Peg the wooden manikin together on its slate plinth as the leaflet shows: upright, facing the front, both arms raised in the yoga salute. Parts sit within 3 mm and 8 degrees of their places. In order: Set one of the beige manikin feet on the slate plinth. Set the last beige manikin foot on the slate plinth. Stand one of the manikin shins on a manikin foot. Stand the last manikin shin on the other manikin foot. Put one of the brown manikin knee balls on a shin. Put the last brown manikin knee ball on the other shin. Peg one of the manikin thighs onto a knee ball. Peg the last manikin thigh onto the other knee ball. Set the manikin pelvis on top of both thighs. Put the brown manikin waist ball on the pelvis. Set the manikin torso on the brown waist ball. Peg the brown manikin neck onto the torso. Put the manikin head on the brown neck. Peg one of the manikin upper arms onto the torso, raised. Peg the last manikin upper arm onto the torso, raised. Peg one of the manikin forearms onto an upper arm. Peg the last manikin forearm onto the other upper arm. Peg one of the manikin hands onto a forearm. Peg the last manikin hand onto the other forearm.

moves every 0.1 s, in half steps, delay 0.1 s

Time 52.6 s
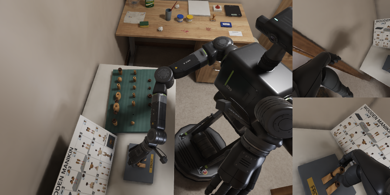C557 R484737309495600495412493454015t515530624i524560625m506561625r490543556l478542551e519674401 L546627276500600500558500581096t515512623i521394624m504394625r487393622l472396602e617618258

hold
R502496504
R500496504
hold
hold
R502498504
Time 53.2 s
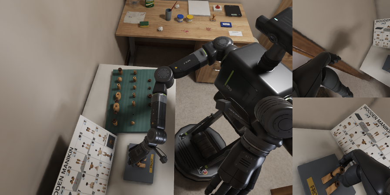C557 R484737310495600495412493454015t515530624i524560625m506561625r490543556l478542551e519674401 L546627276500600500558500581096t515512623i521394624m504394625r487393622l472396602e617618258

hold
hold
hold
hold
R501502502t501508498i499496499m500496499
R501508502t500499500i500499500m500499500
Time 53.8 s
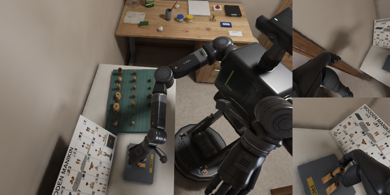C557 R484737310495600495412493454015t515530624i524560625m506561625r490543556l478542551e519674401 L546627276500600500558500581096t515512623i521394624m504394625r487393622l472396602e617618258

R502508504i500501500m500501500
R502504504t500499500i500502500m500502500
Rt500499500i500503500m500503500
R501492502t500498500i500503500m500503500
R501472502t500492500i500510500m500509500r500500503l500498503
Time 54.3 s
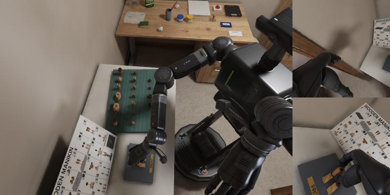C557 R484739310495600495412493454021t515528624i524563626m506564626r490543556l478542551e519675401 L546627276500600500558500581096t515512623i521394624m504394625r487393622l472396602e617618258

R497450508t500487500i500515499m500513499r500499504l500499503
R488436529500502500500t500486500i499515499m500514499r500498507l501498506e479462530
R474430556500506500500t500492500i499509500m500509500l501500504
R462442580500510500500r500500503l500500503
R454460595500512500500r500500502l500500502
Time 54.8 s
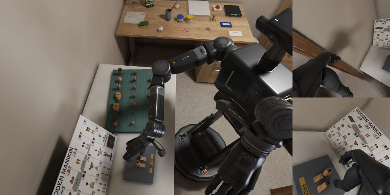C557 R480726316494600495410493456053t515513624i523580625m506581625r490541563l478540557e515668407 L546627276500600500558500581096t515512623i521394624m504394625r487393622l472396602e617618258

R447476605502514499500r500500502e481482579
R448484607502516499500e487482581
R451490607502518499500r500500502l501500501e491486576
R455494610502520499500
R457498611500520500500l500499501
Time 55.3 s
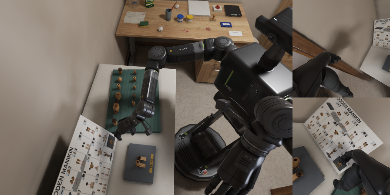C557 R467721343494600497405493469054t515513624i523581626m506581625r490541566l479540559e511664427 L546627276500600500558500581096t515512623i521394624m504394625r487393622l472396602e617618258

R462502611500520500500
R465508614502520499500e508498574
R470510614501520497500e512496572
R474512614502520499500e515498571
R477512615502520499500e519496573
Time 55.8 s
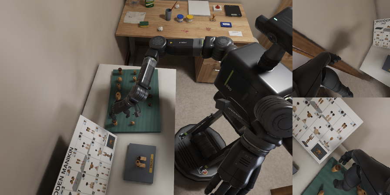C557 R458723371495600498401494486054t515513624i523581626m506581625r490541566l478539560e513663447 L546627276500600500558500581096t515512623i521394624m504394625r487393622l472396602e617618258

R480510615500518500500
R479508618500518500500
R481504617502516499500
R481506617502514499500
R481504615500510500500e535488565
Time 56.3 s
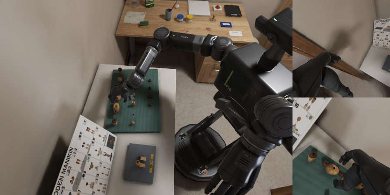C557 R452726401495600500400495502054t515513624i523581626m506581625r490541566l478539560e519663466 L546627276500600500558500581096t515512623i521394624m504394625r487393622l472396602e617618258

R482504616500508500500e535484561
R482504616
R482510616
R484516606
R486524592
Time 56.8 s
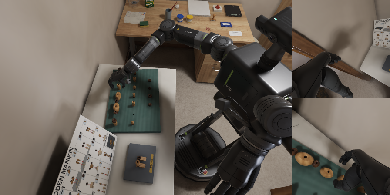C557 R447728430495600500400495506054t515513624i523581626m506581625r490541566l478539560e528661481 L546627276500600500558500581096t515512623i521394624m504394625r487393622l472396602e617618258

R491528563
R497526535
R501516511
R501504502
hold
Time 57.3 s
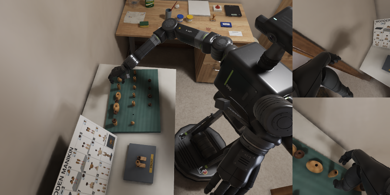C557 R445734442495600500400495506054t515513624i523581626m506581625r490541566l478539560e532662486 L546627276500600500558500581096t515512623i521394624m504394625r487393622l472396602e617618258

hold
hold
hold
R504496498
R504496496
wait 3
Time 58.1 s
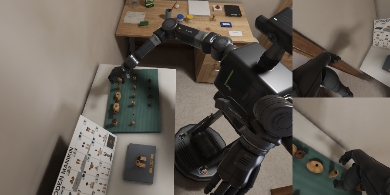C557 R445734441495600500400495506054t515513624i523581626m506581625r490541566l478539560e532662486 L546627276500600500558500581096t515512623i521394624m504394625r487393622l472396602e617618258

R502508499t500503500i500497500m500497500
R504518500t500509500i500492500m500491500
R504526500t500512500i500488500m500488500
R503526501t500511500i500488500m500488500
R502526499t500510500i500487500m500488500
R502522499t500509500i500494500m500494500
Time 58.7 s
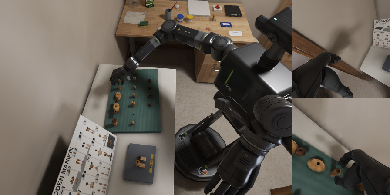C557 R445739441495600500400495506030t515524624i523569626m506569626r490541566l478539560e531664485 L546627276500600500558500581096t515512623i521394624m504394625r487393622l472396602e617618258

R503516501t500508500i500494500m500494500
R503512501t500499500i500498500m500498500
Rt500504498i499495498m500495498r500500499l501500499
Rt501512496i499493497m499493496r500500497l501500497
Rt502517494i499492497m499492496
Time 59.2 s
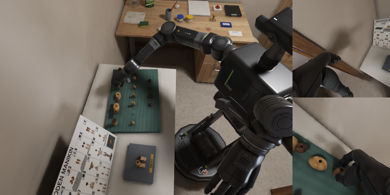C557 R445744441495600500400495506018t515528624i524561626m507562626r490541566l478539559e531665484 L546627276500600500558500581096t515512623i521394624m504394625r487393622l472396602e617618258

Rt502517495m500493497r500500497l501500497
Ri499492498r500500497
Rr500500497l501501498
Rr500500497l500500498
hold
